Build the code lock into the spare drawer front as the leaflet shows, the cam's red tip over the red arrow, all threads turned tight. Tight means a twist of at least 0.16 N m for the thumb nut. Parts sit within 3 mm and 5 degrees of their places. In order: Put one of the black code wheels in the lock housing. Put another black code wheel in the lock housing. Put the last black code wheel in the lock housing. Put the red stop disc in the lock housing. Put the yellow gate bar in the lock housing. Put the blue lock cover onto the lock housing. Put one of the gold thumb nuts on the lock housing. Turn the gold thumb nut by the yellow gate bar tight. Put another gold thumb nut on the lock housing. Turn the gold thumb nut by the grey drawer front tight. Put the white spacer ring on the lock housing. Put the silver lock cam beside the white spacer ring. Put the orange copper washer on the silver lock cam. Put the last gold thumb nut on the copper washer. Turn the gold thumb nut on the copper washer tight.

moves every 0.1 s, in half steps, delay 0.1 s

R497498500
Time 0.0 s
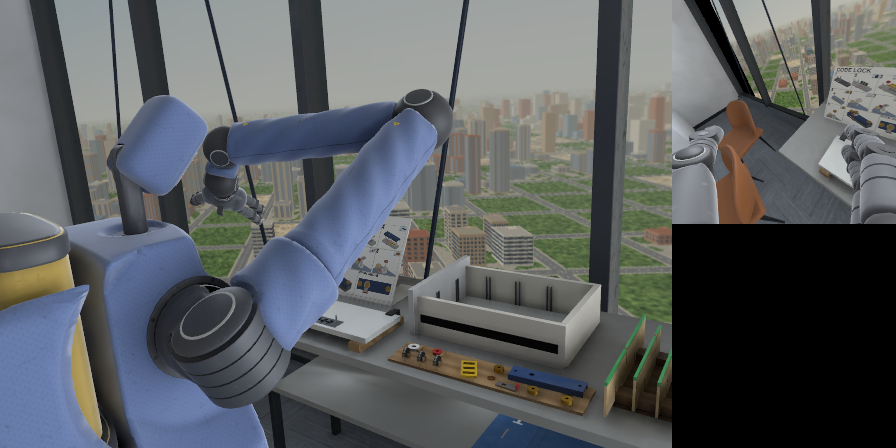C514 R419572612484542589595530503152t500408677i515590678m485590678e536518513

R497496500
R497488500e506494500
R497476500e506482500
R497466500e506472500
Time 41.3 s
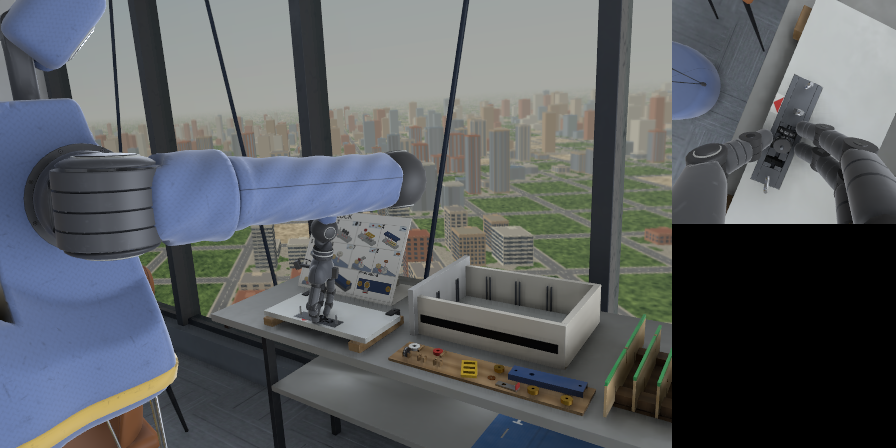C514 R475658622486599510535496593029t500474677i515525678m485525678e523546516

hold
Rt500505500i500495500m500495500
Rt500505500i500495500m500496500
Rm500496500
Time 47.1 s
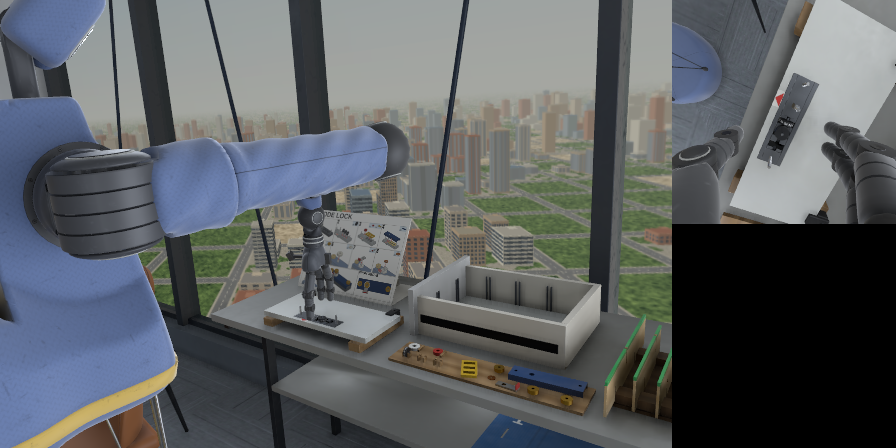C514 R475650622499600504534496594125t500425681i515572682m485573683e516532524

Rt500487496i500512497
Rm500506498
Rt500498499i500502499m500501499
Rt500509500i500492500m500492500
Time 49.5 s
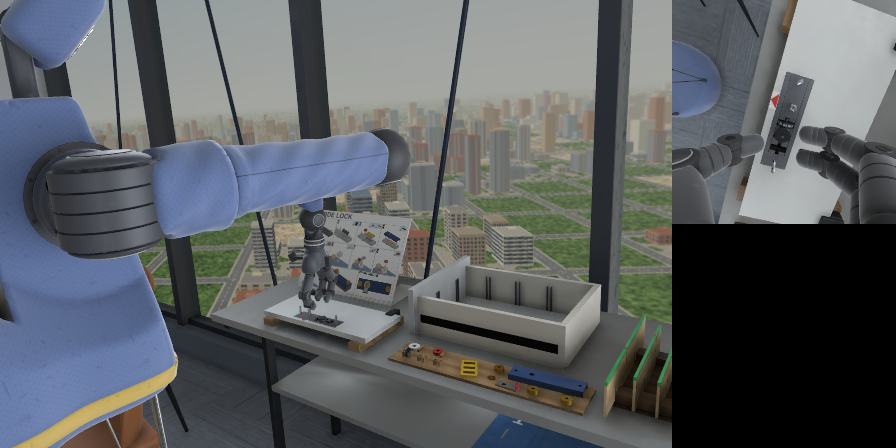C514 R475651622498600504546498589036t500467659i515526660m485525660e517535524

R497500500499506499500t500505500i500499500
R499502501500506500500t500505500
R499502501500506500500e496500504
R497500500500506500500e496502507
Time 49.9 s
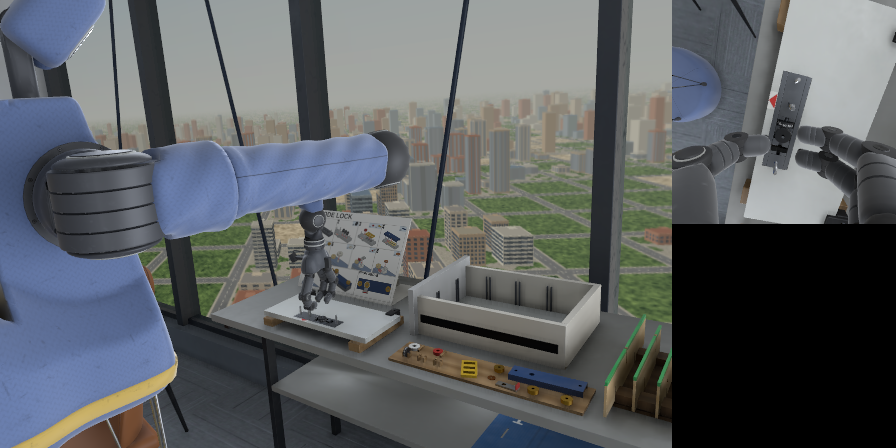C514 R475652622498600503551498586028t500474659i515524660m485524660e516535524

R497498500500506500500e497506506
R497500500499506501500
R499500501499506501500
R497502500500506500500
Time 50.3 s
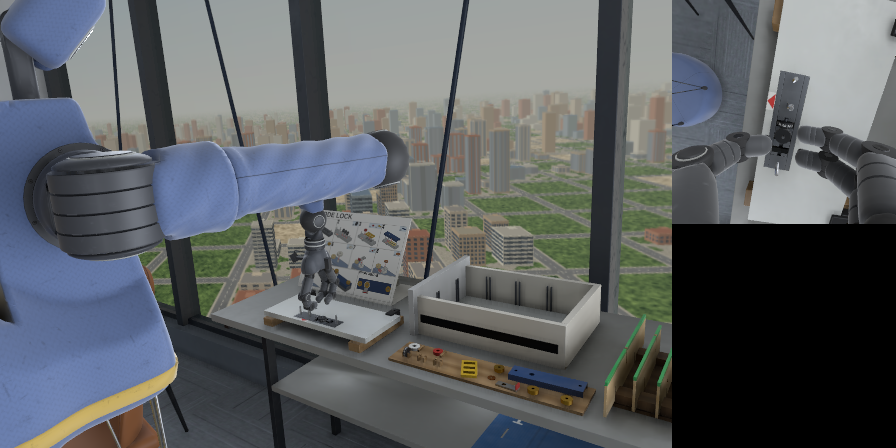C514 R475652622498600503555499584027t500475658i515524660m485524660e516536525

R497502500500506500500
R497500500500506500500
R497500500500506500500
R497500500500506500500
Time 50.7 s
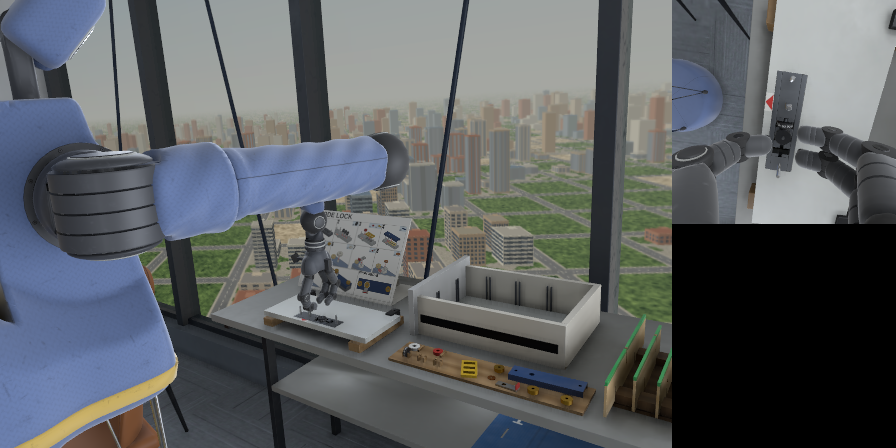C514 R475653622498600503559499581027t500475658i515524660m485524660e516537524

R499500501500506500500
R499500501500504500500
R497502500500504500500
R497500500500504500500
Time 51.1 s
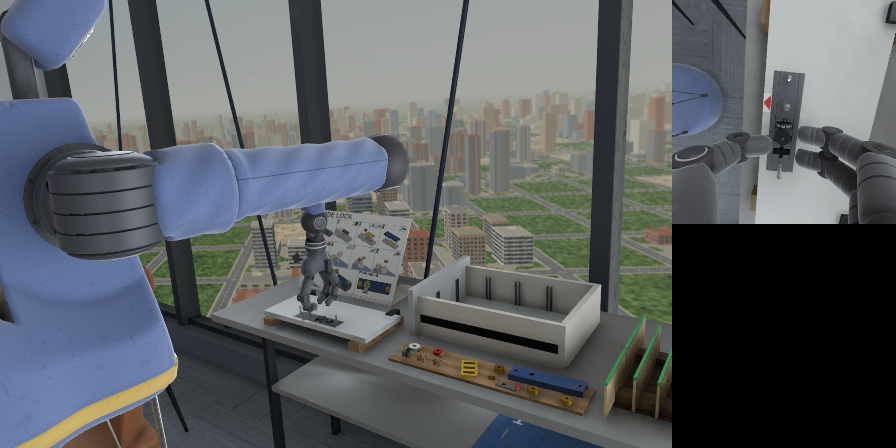C514 R476654623498600503562499579027t500475658i515524660m485524660e516538524

R497500500500504500500
R497500500500504500500
R497500500500504500500
hold
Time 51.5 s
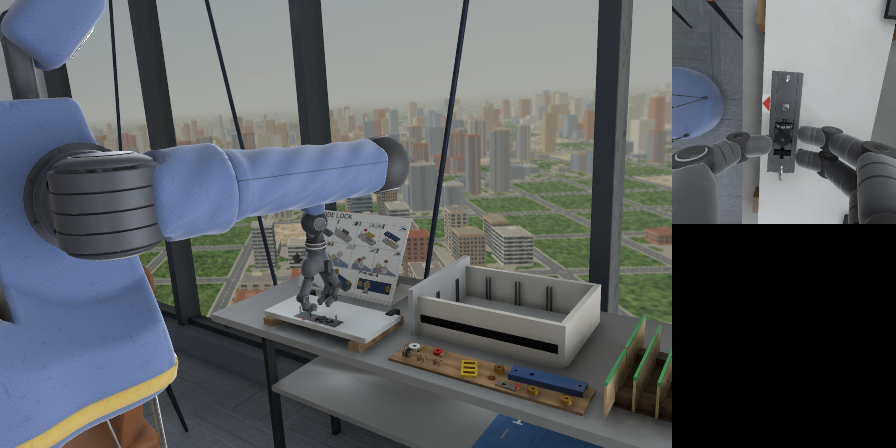C514 R476654623498600503564499577027t500475658i515524660m485524660e516539524

R497498500500502500500
hold
R497500500500502500500
hold
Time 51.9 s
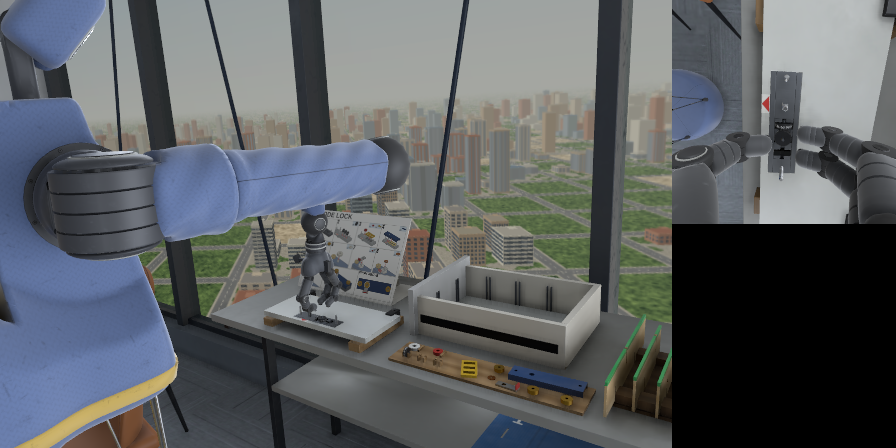C514 R476654623497600503565500576027t500475658i515524660m485524660e516539524

hold
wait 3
R497504500500502500500
R497512500497502500500
R497518500
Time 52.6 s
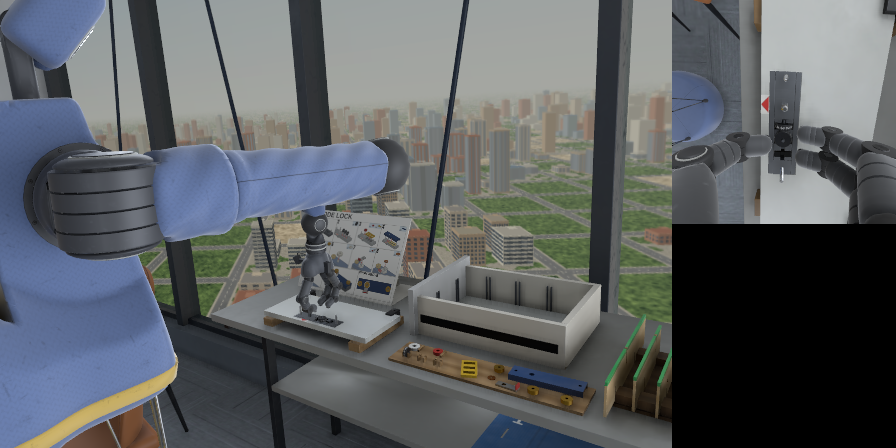C514 R476656623497600503566500575027t500475658i515524660m485524660e516540524

R499520501
R499520499
R499518499
R497514500
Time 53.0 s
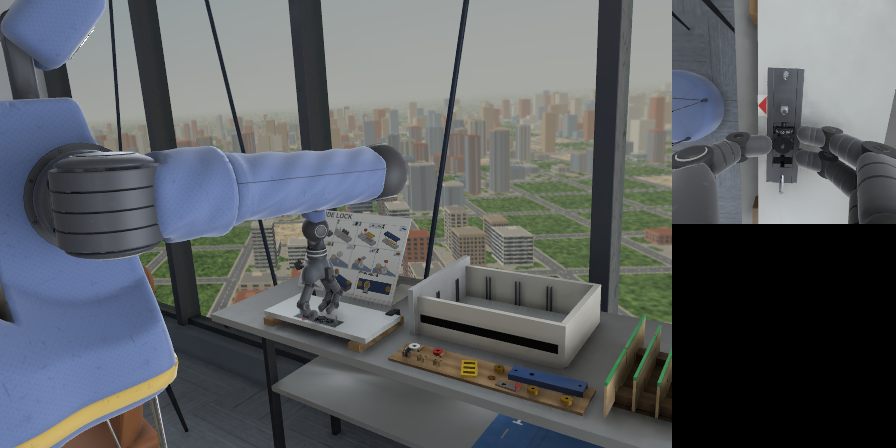C514 R476660623497600502566501575027t500475658i515524660m485524660e515543525

R497510500
hold
R499500499
hold
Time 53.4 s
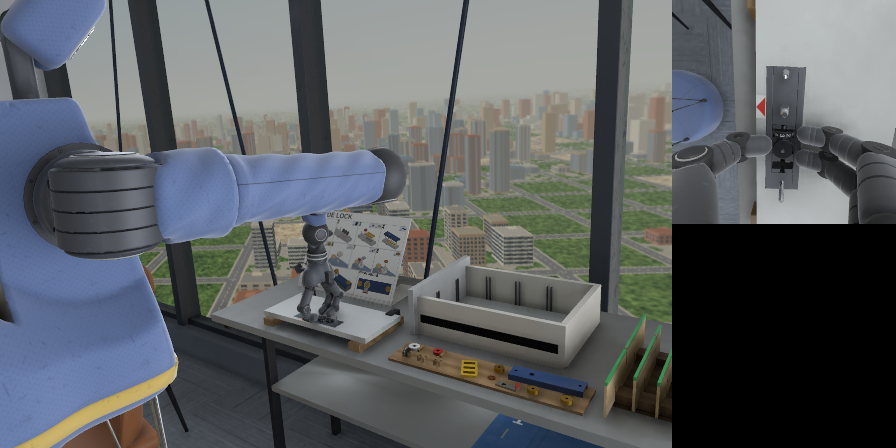C514 R476662623497600502566501575027t500475658i515524660m485524660e514544525

R497498500
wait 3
R497500500
R499502499
hold
hold
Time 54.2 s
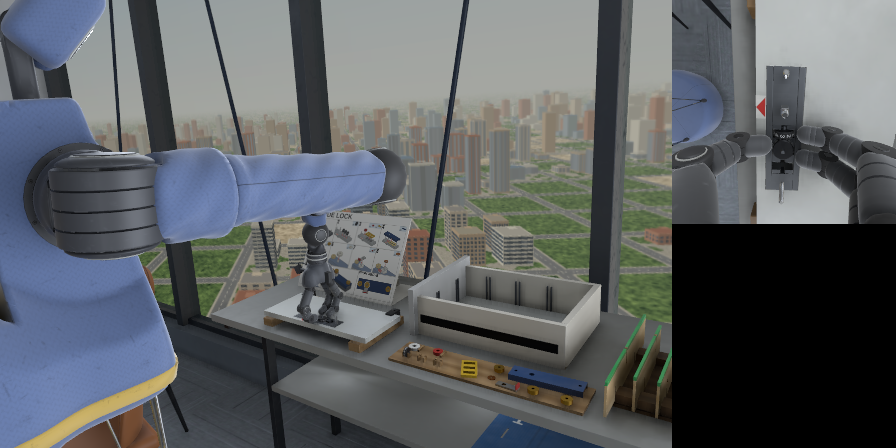C514 R476663623497600502566501575027t500475658i515524660m485524660e514545525

hold
R497500500
hold
R497500500
hold
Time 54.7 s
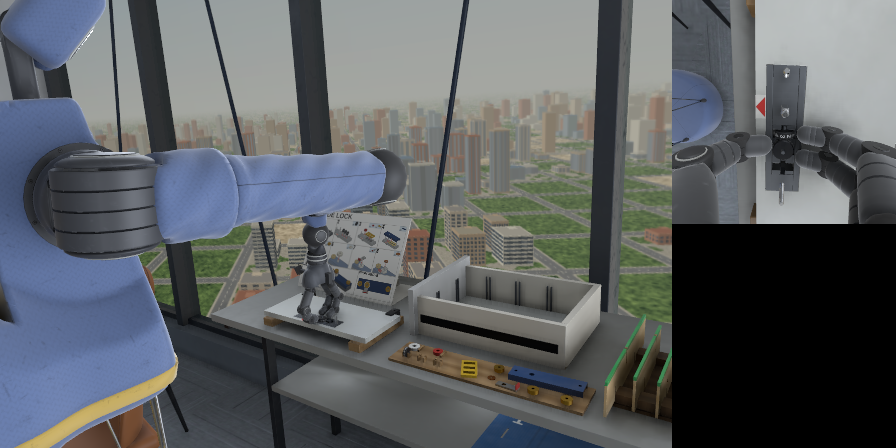C514 R476663623497600502566501575027t500475658i515524660m485524660e514545525

hold
R497500500
R497502500e496500504
hold
R496500499500502500500m500500501
hold
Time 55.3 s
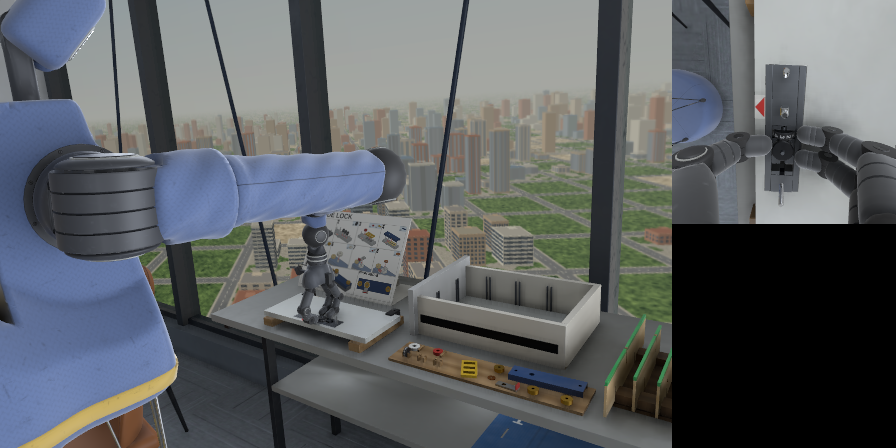C514 R476664623498600502566500575027t500475658i515524660m485524659e514544526

hold
hold
R497494500503500497500m500500502
R496490499506500497500
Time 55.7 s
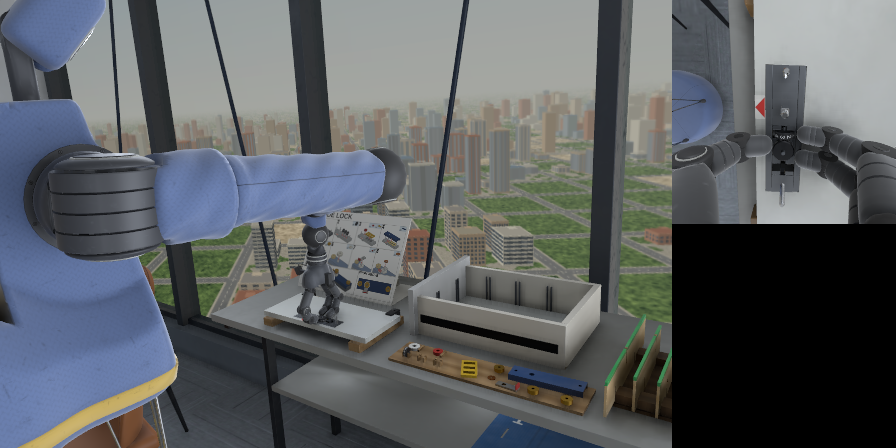C514 R476663623498600503567499574027t500475658i515524660m485524660e515544525

R496490499506500497500m500500501
Rm500500499
hold
hold
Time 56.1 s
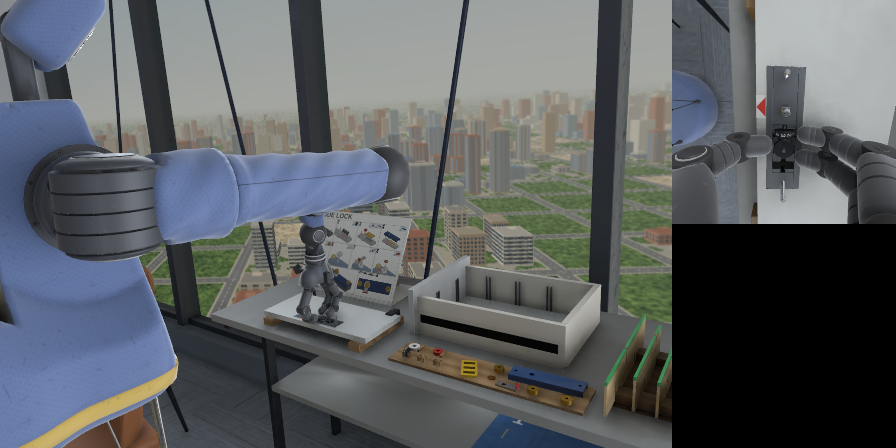C514 R475662623500600505567497574027t500475658i515524660m485524660e516544524

R497500500t500505500i500495500m500495500
R497502500
Ri500495500m500495500
Rt500503500i500495500m500495500
Rt500498500i500495500m500500499
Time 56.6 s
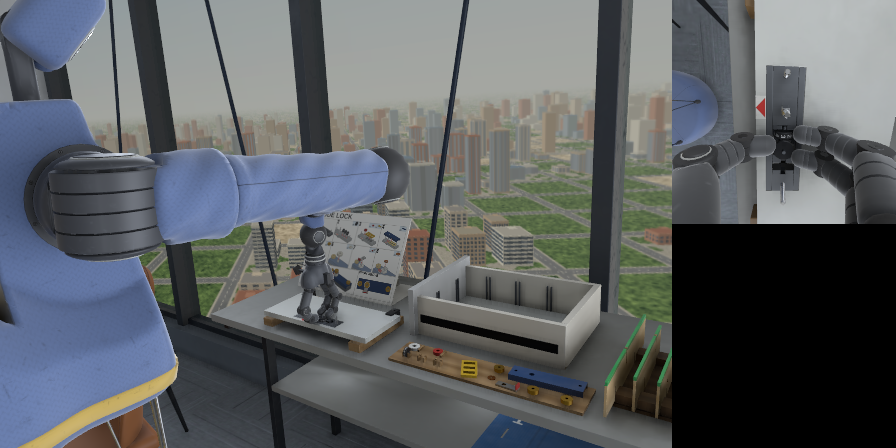C514 R475663623499600505567497574018t500479659i515519660m485520660e516544524

Ri500495500
Ri500495500
Rt500501500i500499500m500499500
Rt500504499i500498499m500497500
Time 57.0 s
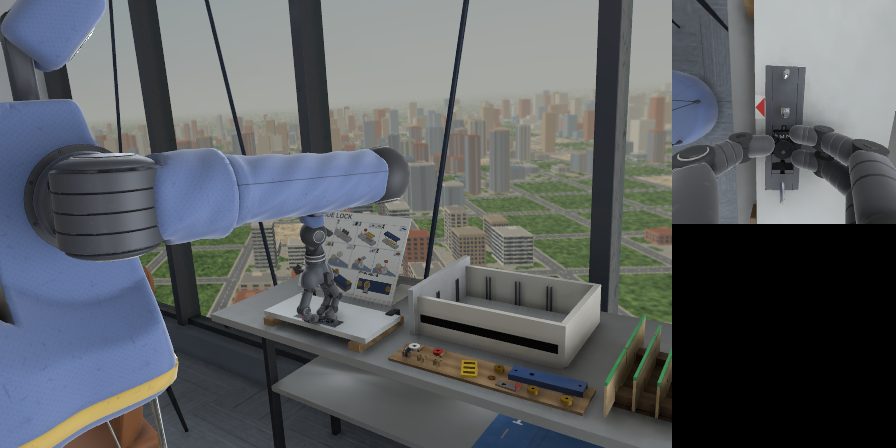C514 R476663623500600505567497574018t500477659i515515660m485520659e516544524

hold
Rt500503499
Rt500503499i500497499m500496499
Rt500504498m500496498
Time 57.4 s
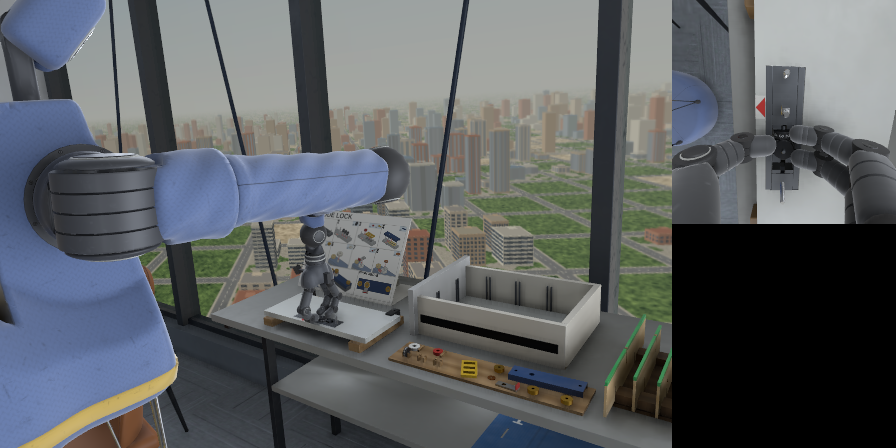C514 R476663623500600505567497574015t500479659i515515660m485519660e516544524

Rm500495498
Rt500505498
hold
hold
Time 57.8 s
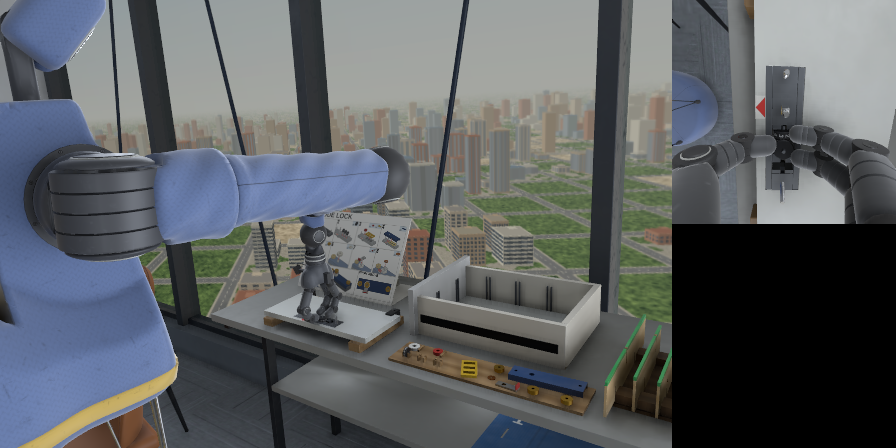C514 R476663623500600505567497574015t500480659i515515660m485519660e516544524

R497498500i500497499
hold
R499494499501500501500
R499492499504500507500
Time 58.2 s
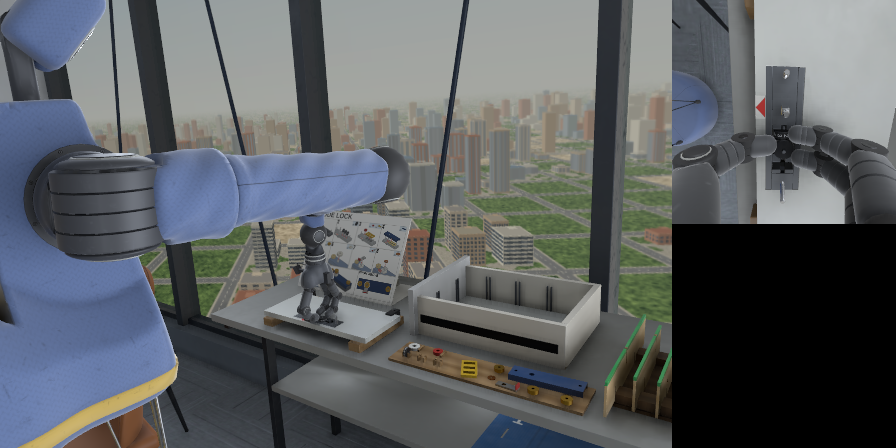C514 R475663623499600505567497574014t500480659i515514659m485520660e516544524

R500492497510498513500i500498499m500494497
R503492497514496517500t500504498i500499500
R501490499518494521500t500503498m500494498
R500490497522494523500t500504498e555534427
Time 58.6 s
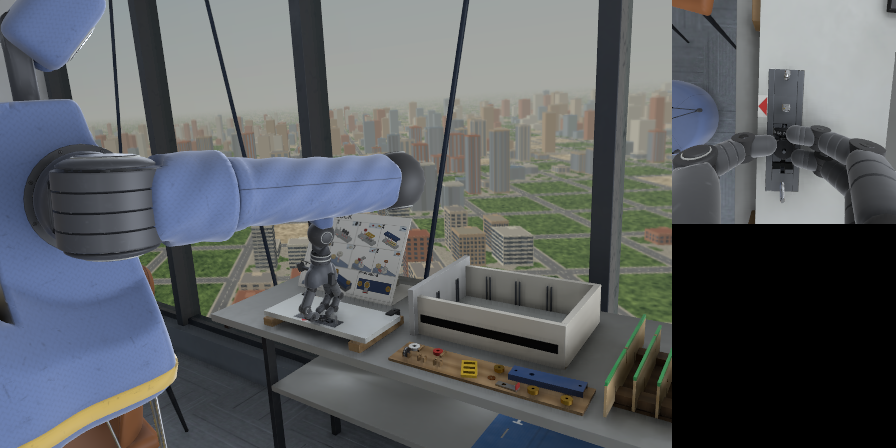C514 R476661623489599513566497575013t500480659i515512659m485520660e522546517

R501492496525494526500e558538416
R501494496525494529500t500505497i500499499m500493497
R500494497526494530500
R500494497528494529500t500506497i500498499
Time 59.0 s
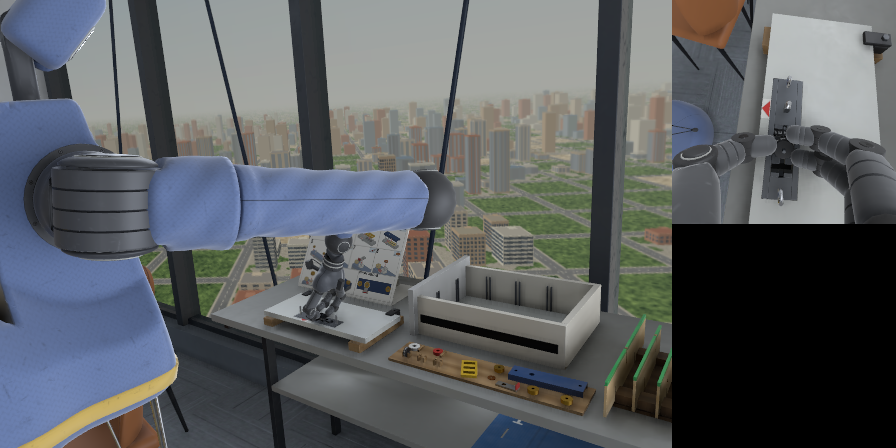C514 R476660622470591529563496578013t500480659i515511659m485519661e534554500

R503496497529494527500m500492497
R500496497529494527500i500499500e525560423
R501496496528494529500
R503498497529496527500
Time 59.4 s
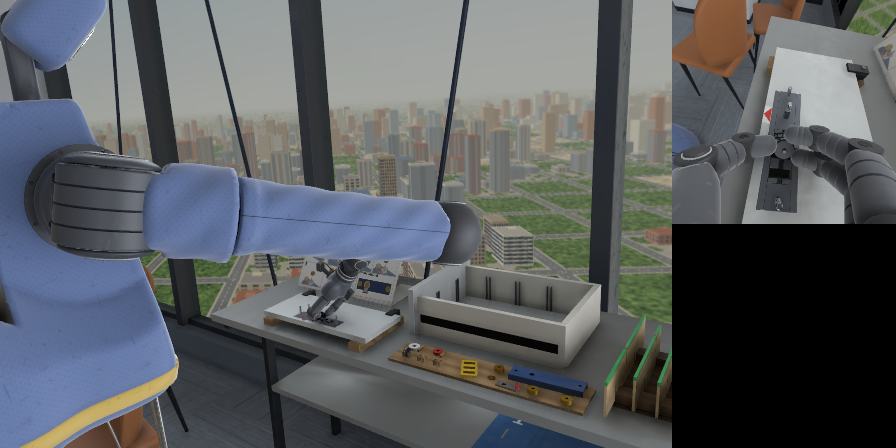C514 R476659622452576544560491579012t500480659i515510658m485520661e541566483

R503500497529496527500
R500500497528496526500
R499498499528496526500
R500500497528496526500e488564456
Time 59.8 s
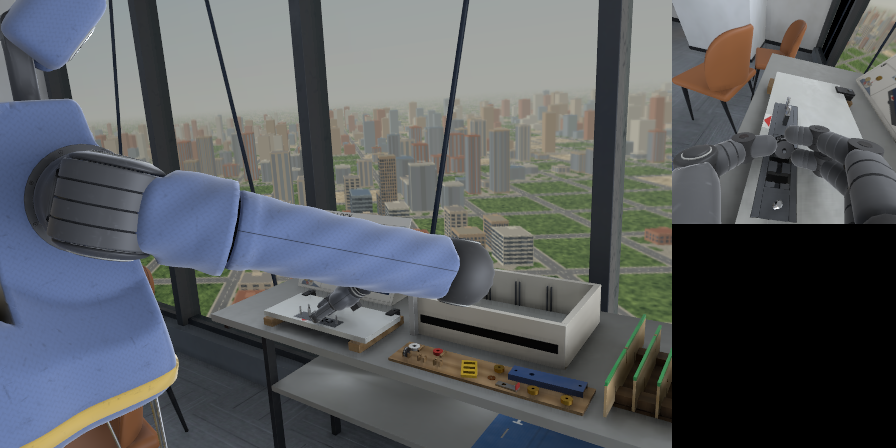C514 R476658622438555556559487579012t500480659i515510658m485520661e542580469

R500500497527498522500
R500502497522500520500
R500500497520500517500
R500500500517500514500t500504498m500492496
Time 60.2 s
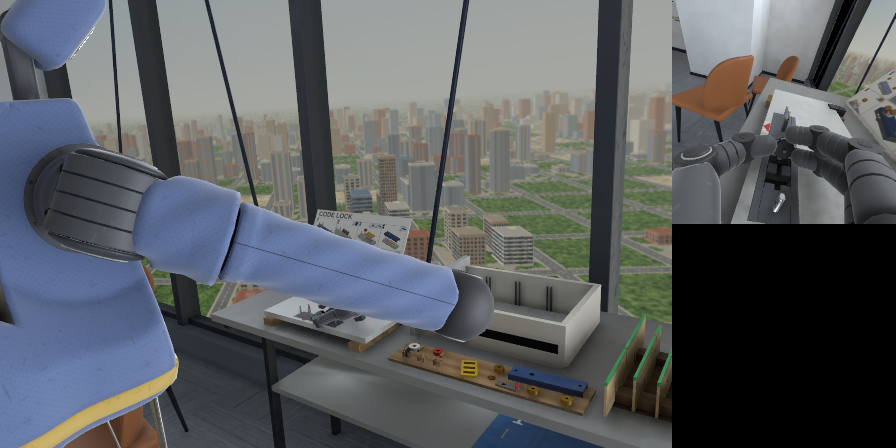C514 R477658621430535563561482577012t500480659i515510658m485520661e539592461

R499498501511500511500i500501501m500493496
hold
R497498500503500503500t500502499i500502501m500494497
hold
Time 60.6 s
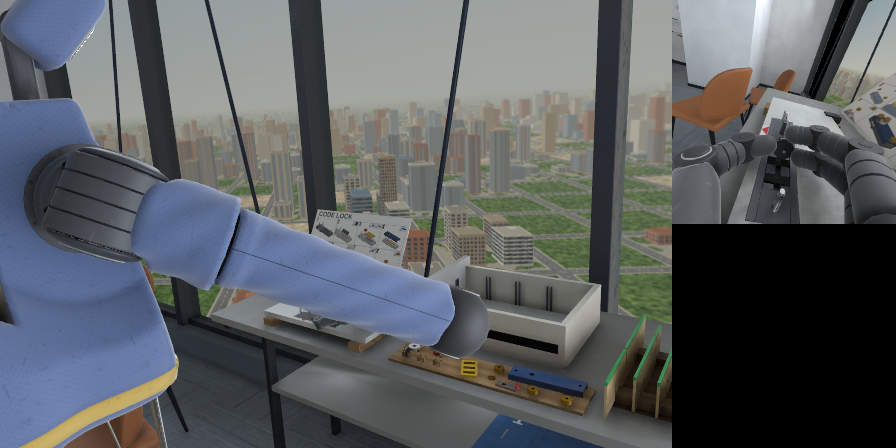C514 R477658621428526565562480576012t500480659i515510659m485519661e537598458

hold
Rt500503498m500495498
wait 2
R499498499501500499500
R500500497504498496500
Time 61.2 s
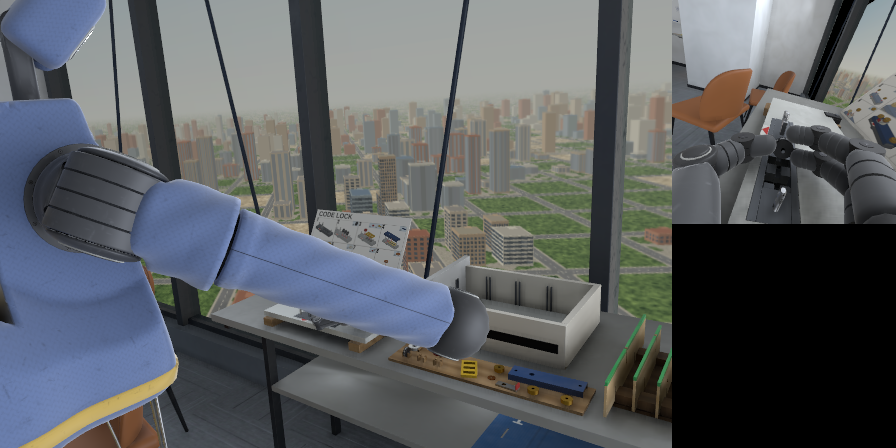C514 R477658621428525565562480576013t500479660i515512659m485519660e537598458

R500500497504498496500
R499500499504498496500
R497500497504498496500
R499500499
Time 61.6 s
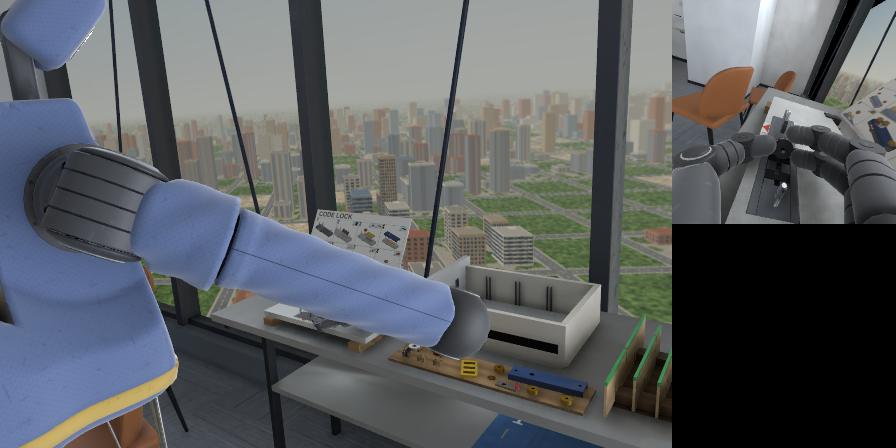C514 R477659621428525565560476576013t500479659i515512659m485519660e537598458

R499500499
R497502500
R497502500
hold
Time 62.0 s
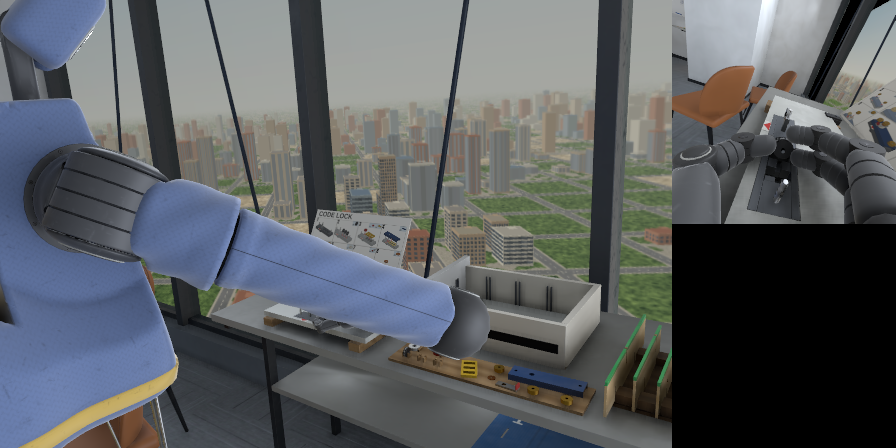C514 R477660620428525565560475576013t500479659i515512659m485519660e537598458

R497500500
hold
R497500500
hold
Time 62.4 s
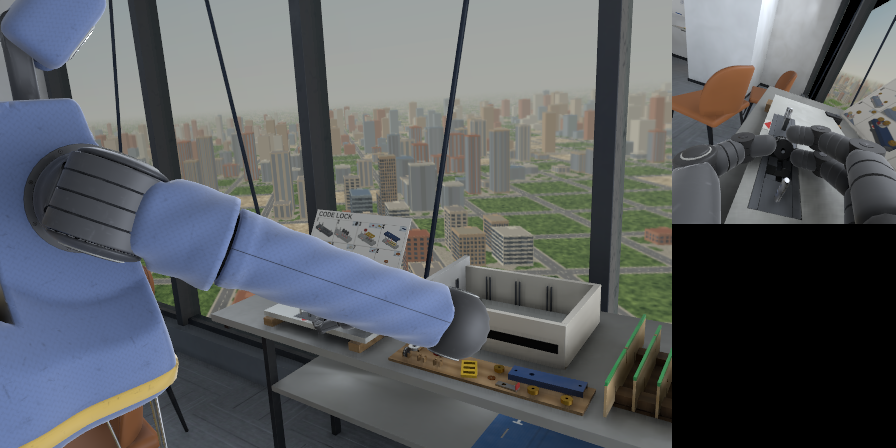C514 R477660620428525565560475576013t500479659i515512659m485519660e537598458

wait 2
Rt500502499m500498499
Rt500499500m500499500
Rt500498500i500502500m500502500
Rt500497500i500503500m500503500
Rt500494500i500511501m500507500
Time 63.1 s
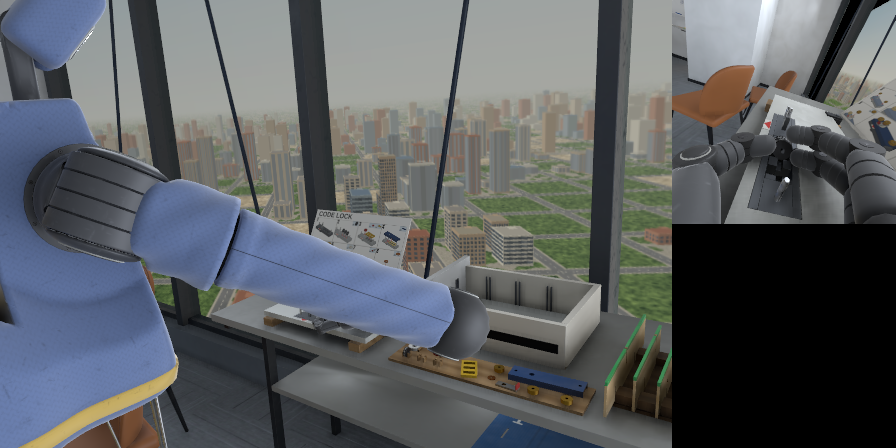C514 R477660620428525565560475576015t500478659i515513659m485519660e537598458

Rt500496500m500504500
Rt500498499i500508500
Ri500504500
hold
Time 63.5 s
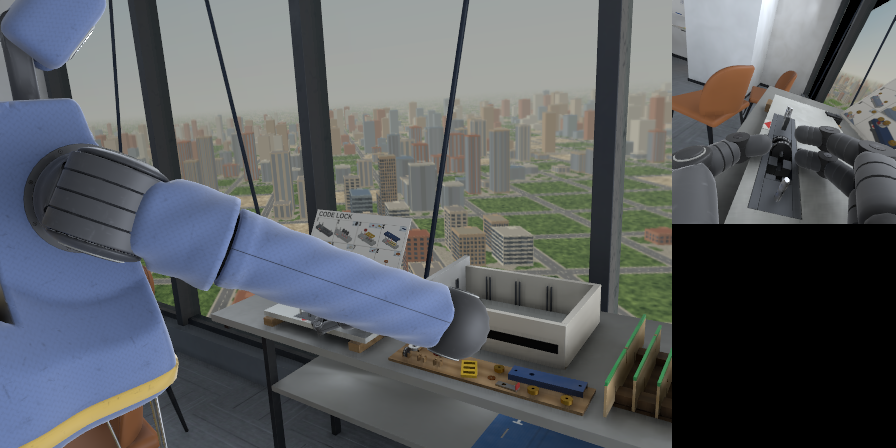C514 R477660620428525565560475576026t500474659i515522660m485524660e537598458

hold
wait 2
R496494504
R494490506
R490488507e501492510
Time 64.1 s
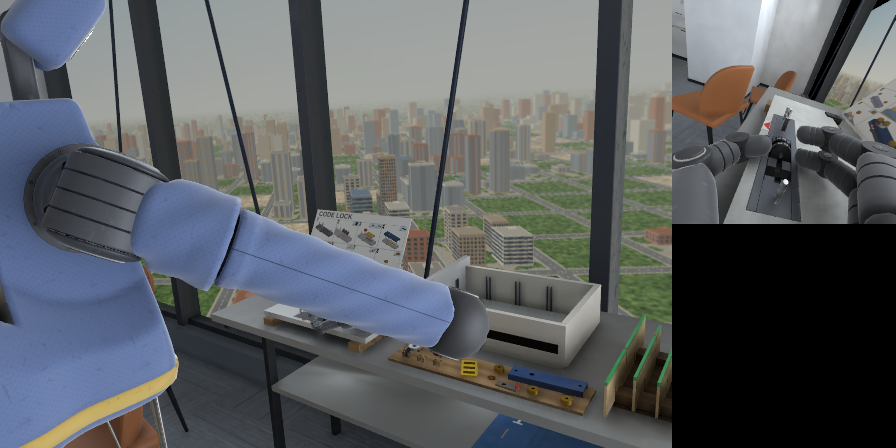C514 R477659621428525565560475576027t500474659i515524660m485524660e537598459

R484488507
R479486507
R473488504
R472492500
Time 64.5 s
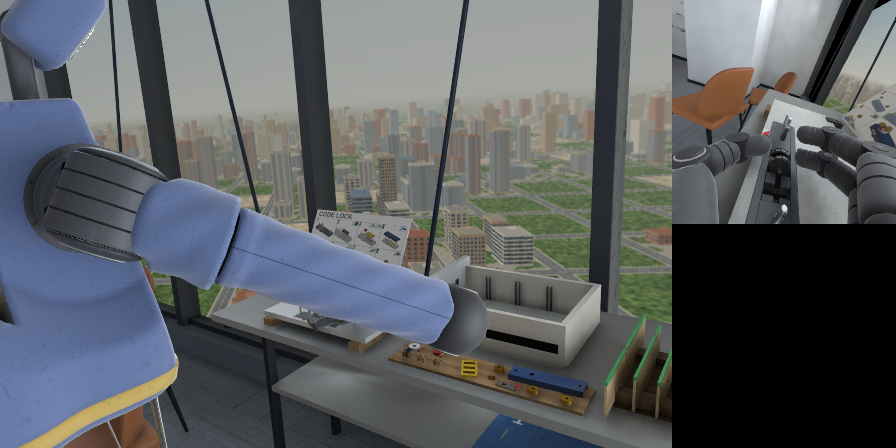C514 R474657622428525565560475576027t500474659i515524660m485524660e537597460

R473496495
R479500493
R485502493
R490502493
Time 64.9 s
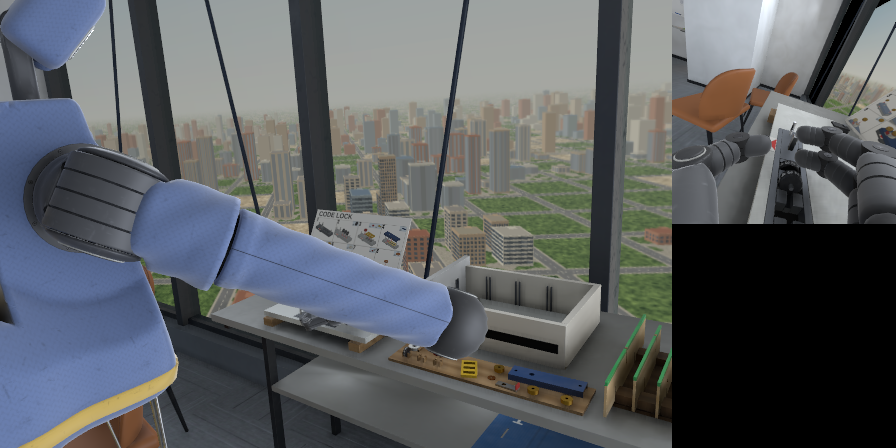C514 R469657621428525565560475576027t500474659i515524660m485524660e536599459

R494502494
R497502494
R500500494
R501498496
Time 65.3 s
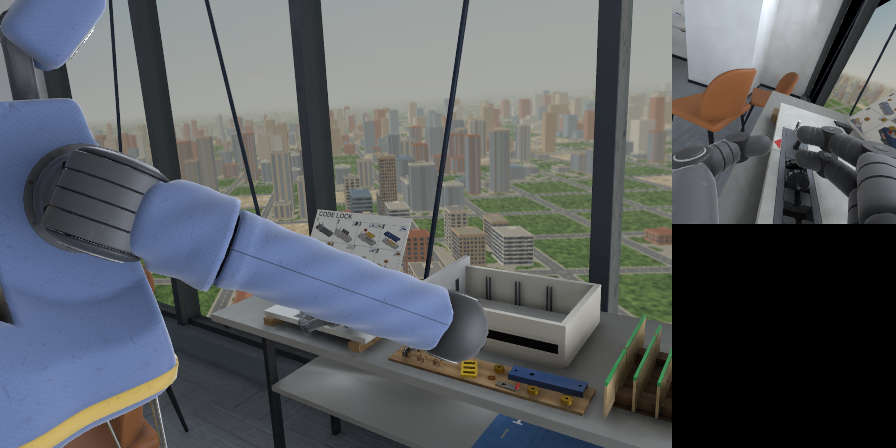C514 R468658620428525565560475576027t500474659i515524660m485524660e536600458

R503496497
hold
R500498497
R500498497
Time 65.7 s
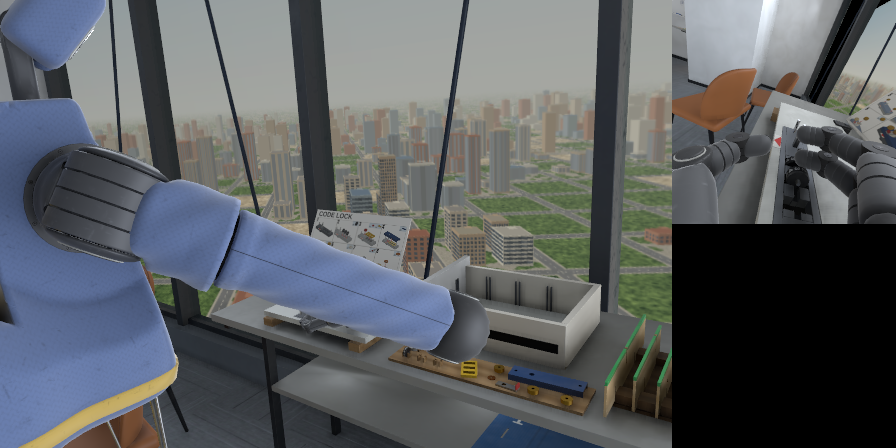C514 R469658619428525565560475576027t500474659i515524660m485524660e536599457

R501498496
hold
hold
hold
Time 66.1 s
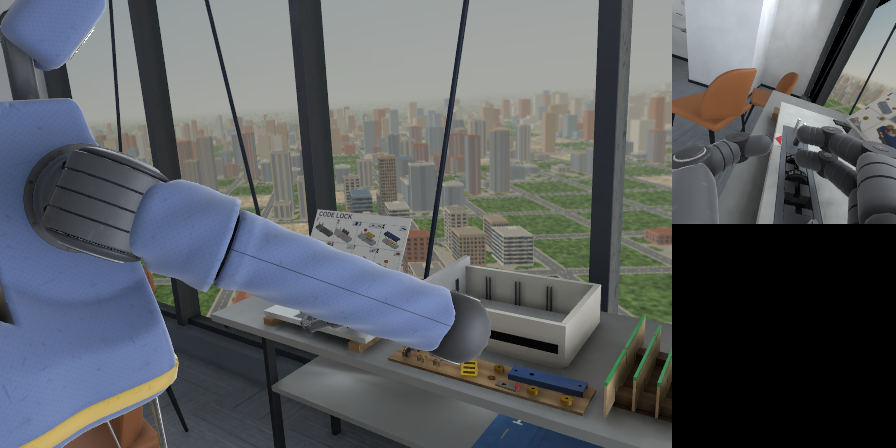C514 R470658619428525565560475576027t500474659i515524660m485524660e537599456

hold
R497494500
R497488500
R499482501
R500474500497500497500
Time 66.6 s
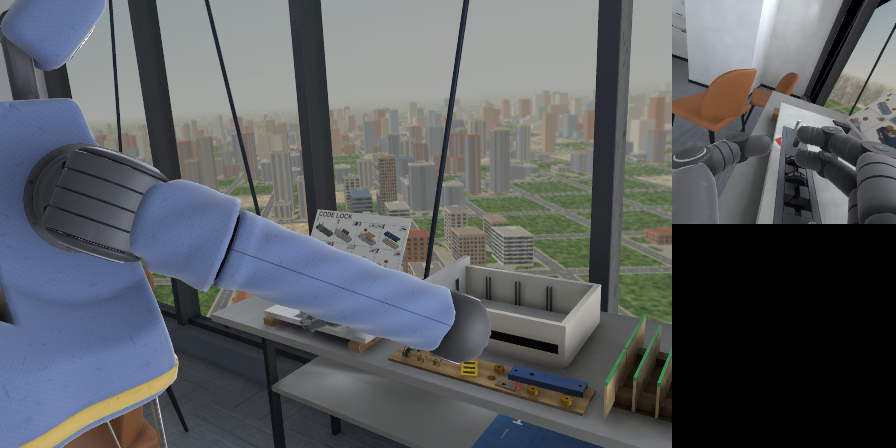C514 R470657619428525565560475576027t500474659i515524660m485524660e537599456

R509466494493498487500e524452505
R519462490488498476500e537420512
R524464488481496466500
R524466488476494461500
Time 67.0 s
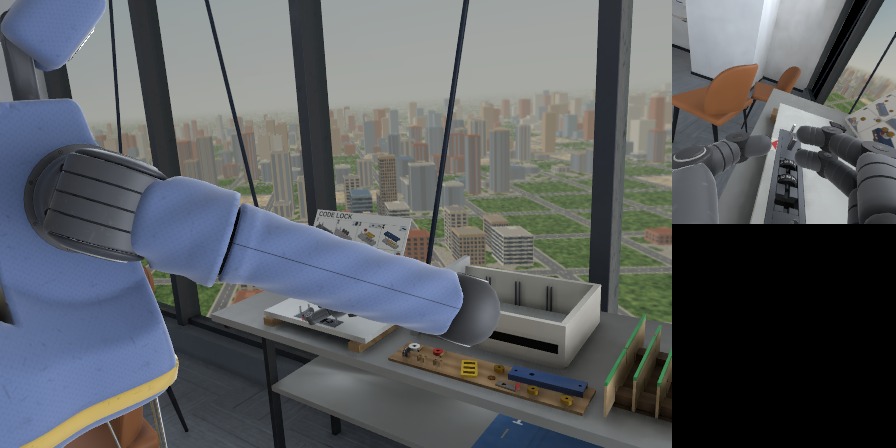C514 R472651618430535563557473578027t500474659i515524660m485524660e542589457

R526468489476492461500
R524470488479492464500
R520476489482494473500
R516480493489496483500
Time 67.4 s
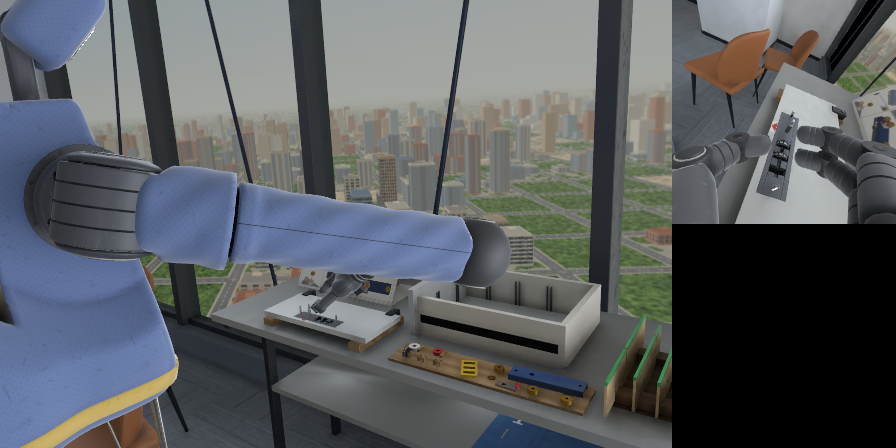C514 R479645615441561552546473584027t500474659i515524660m485524660e548567464

R507490496494498491500
hold
hold
hold
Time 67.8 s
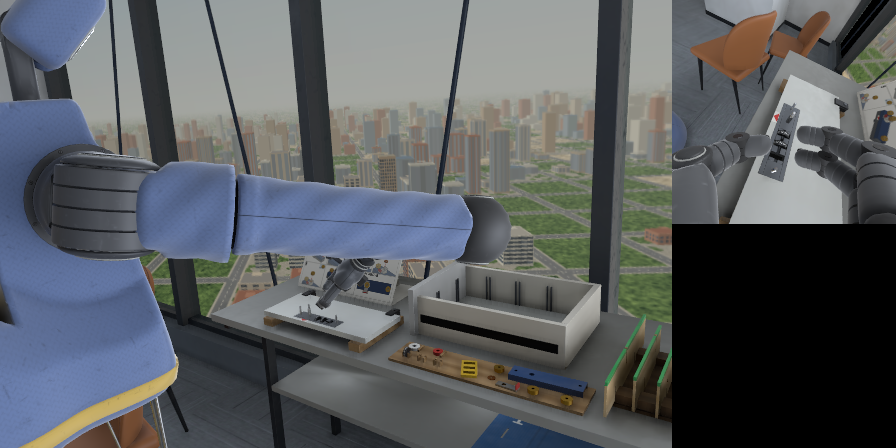C514 R481643613445568548543474586027t500474659i515524660m485524660e548561467

hold
hold
Rt500498503i500503503m500503502
Rt500488511i500517513m500517512
Rt500461521i500541520m500541520
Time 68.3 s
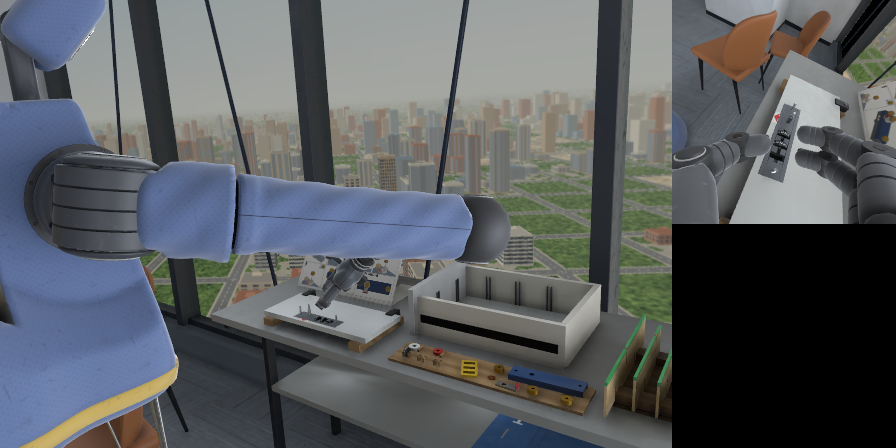C514 R481643613445568548543474587030t500473660i515525662m485525662e548561467

Rt500447517i500551516m500551516
Rt500453507i500544506m500544506
Rt500473498
Rt500486496i500515497m500515497
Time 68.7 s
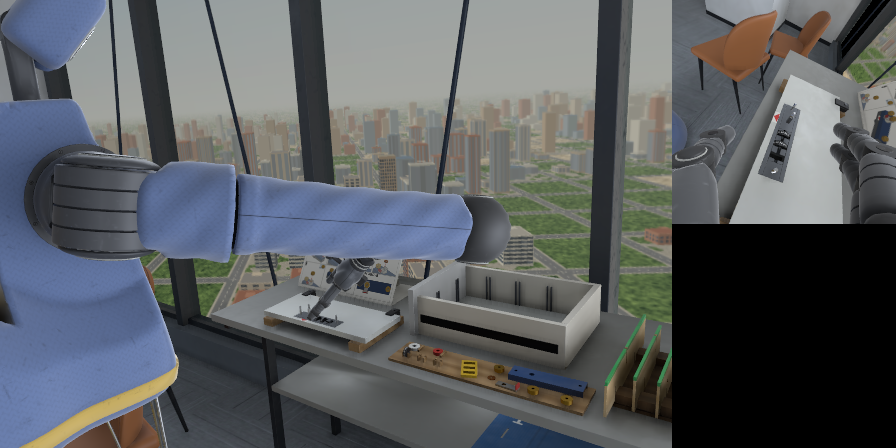C514 R481643613445568548543474587139t500418680i515580681m485580680e548561467

hold
Rt500496499
hold
R500498497t500512500i500492500m500492500
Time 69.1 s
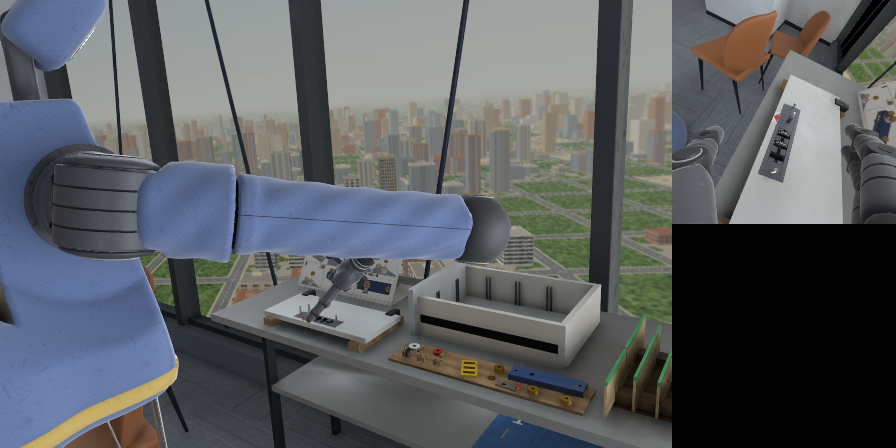C514 R481643613445568548543474587152t500408677i515590678m485590678e548561467

R504498493t500512500i500488500m500488500
R513500487t500511500i500489500m500489500e504494490
R521504479t500508499i500490499m500490499
R529504475t500507500i500489500m500489500
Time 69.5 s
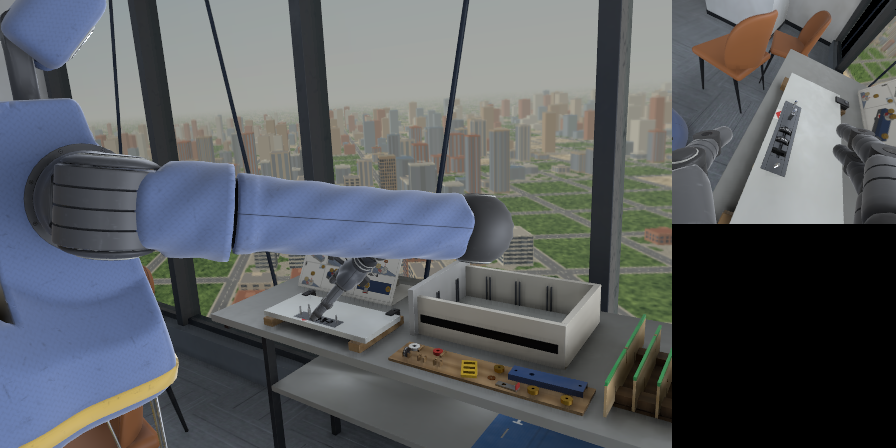C514 R484644611445568548543474587131t500422677i515576678m485576678e549560464

R531506472t500506500i500489500m500489500
R533504471t500505500i500488500m500488500
R533506471t500506500i500489500m500489500
R531504472t500507500i500489500m500488500e509492475
